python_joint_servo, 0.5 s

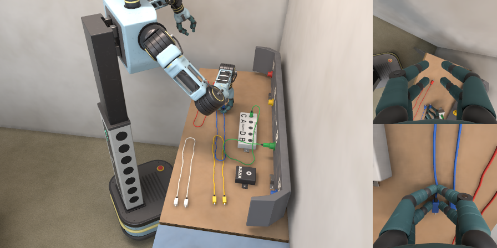R joints 31 42 -60 102 47 -84 -102, 404 -181 18, 0 0 -100, -88 47 0, 0, tips 19 -2 131, 19 8 131, -19 13 130, -19 -10 130. L joints 16 56 -15 138 -130 101 37, 422 257 249, 41 1 -91, 90 -17 40, 22, tips 19 19 131, 19 -19 131, -19 -19 131, -19 19 131. Torso joints 842. Base. Camera -302 -1285 1062, 31 68 -66, 91 -42 -2
right.servo_j([0.540, 0.728, -1.043, 1.776, 0.829, -1.472, -1.772])
right.gripper.move(0.000)
right.move_thumb(0.019, -0.002, 0.131)
right.move_index(0.019, 0.008, 0.131)
right.move_middle(-0.019, 0.013, 0.130)
right.move_ring(-0.019, -0.010, 0.130)
left.servo_j([0.276, 0.978, -0.255, 2.414, -2.270, 1.757, 0.642])
left.gripper.move(0.022)
left.move_thumb(0.019, 0.019, 0.131)
left.move_index(0.019, -0.019, 0.131)
left.move_middle(-0.019, -0.019, 0.131)
left.move_ring(-0.019, 0.019, 0.131)
torso.move(0.842)
base.move(0.000, 0.000, 0.000)

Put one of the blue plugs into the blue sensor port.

right.servo_j([0.445, 1.093, -0.923, 2.081, 0.988, -1.439, -1.788])
right.move_thumb(0.018, 0.032, 0.101)
right.move_index(0.019, -0.040, 0.082)
right.move_middle(-0.019, -0.035, 0.086)
right.move_ring(-0.019, 0.035, 0.086)
left.servo_j([0.275, 0.979, -0.255, 2.416, -2.270, 1.757, 0.643])
left.move_thumb(0.019, 0.019, 0.130)
